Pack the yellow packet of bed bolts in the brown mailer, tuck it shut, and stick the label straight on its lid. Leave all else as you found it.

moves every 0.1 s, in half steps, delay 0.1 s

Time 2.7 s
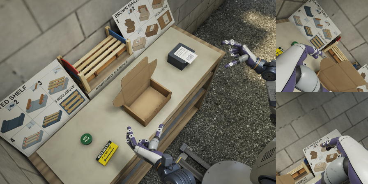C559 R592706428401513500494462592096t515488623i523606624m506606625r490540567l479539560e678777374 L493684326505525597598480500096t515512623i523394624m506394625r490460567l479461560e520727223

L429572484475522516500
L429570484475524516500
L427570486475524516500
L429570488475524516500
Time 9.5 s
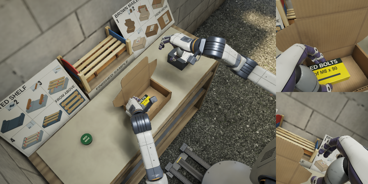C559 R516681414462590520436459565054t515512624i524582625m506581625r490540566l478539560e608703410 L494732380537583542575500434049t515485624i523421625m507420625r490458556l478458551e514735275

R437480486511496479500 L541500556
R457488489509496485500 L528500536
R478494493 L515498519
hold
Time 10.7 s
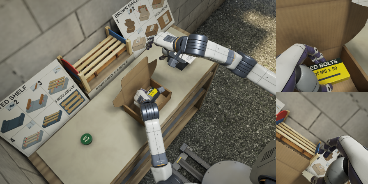C559 R507678412472593525430462561054t515512624i524582625m506581625r490540566l478539560e601694404 L499742392537583542575500434049t515485624i523421625m507420625r490458556l478458551e516738282

L500566500
L500552500
L500534500
L500520500
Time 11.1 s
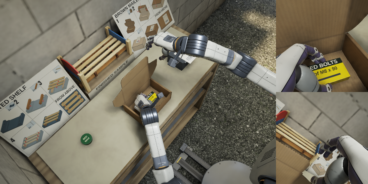C559 R507678412472593525430462561054t515512624i524582625m506581625r490540566l478539560e601694404 L499755393537583542575500434049t515485624i523421625m507420625r490458556l478458551e520744281

hold
hold
hold
R484504497t500505500i500495500m500495500 L500500500t501489499i500506499m500506499
R461510492 Lt500499500i500501500m500501500
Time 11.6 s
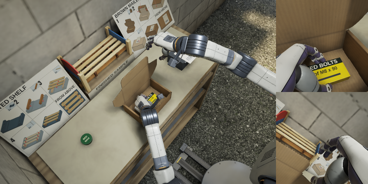C559 R507678412471593525430462561054t515512624i524582625m506581625r490540566l478539560e601694404 L499756393537583542575500434049t515485624i523421625m507420625r490458556l478458551e520744280

R437516484t500505500i500495500m500495500e474474466 Lt500502500i500498500m500498500
R423522479t500504500i500495500m500495500e474460460 L498498498t500504500i500496500m500496500
R429530480t500504500i500495500m500495500e480458465 L498488496t500510500i500490500m500490500r500501502l500501501
R445540483t500504500i500495500m500495500e482472473 L496472494m500492500r501503503l501503503
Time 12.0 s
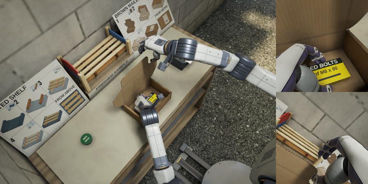C559 R494682409472593525430463561041t515518624i524574625m506574625r490540566l478539560e596687395 L498755393537583542575500434056t514489625i524417625m507417626r490458556l478458551e520744280

R465548488t500504500i500496500m500495500e493490490 L494452492t501506500i500495500r500501506l501502505
R481554491t500504500i500495500m500495500e500506504 L493438490t501501500r500500504
R492546494t500504500i500496500m500495500e502518508 L491430485r500500503l500500502
R496534496t500505500i500496500m500495500e498522504 L488430475r500500502l500500502
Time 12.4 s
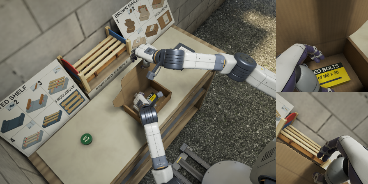C559 R487690407472593525430462561031t515522625i524569625m506569625r490540566l478539560e595686394 L497747391536583542576500434071t515496625i524410626m507410626r490460561l479461555e518741280

R498518496t500505500i500495500m500495500e500516502 L481430457r500500502
Rt500505500m500495500e498508500 L478432441r500500502
Rt500505500i500495500m500495500 L472438428502496498500r500500502l501500502
Rt500505500i500495500m500495500 L467442420504494496500r500500502
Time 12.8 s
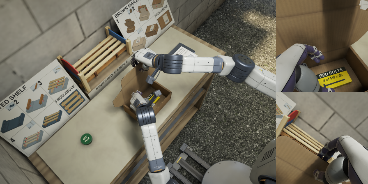C559 R487695406471593525430462561020t515528625i524564625m506562625r490540566l478539560e595689395 L494734384536583542576500435070t515496625i524410626m507410626r490460564l478461557e514735277

Rt500505500i500495500m500495500 L455454415510486493500l500500502
Rt500505500i500495500m500495500 L445462413513480491500r500500501l500500501
Rt500505500i500495500m500495500 L439472414515476489500
Rt499505500i500495500m500495500 L441474419515476489500
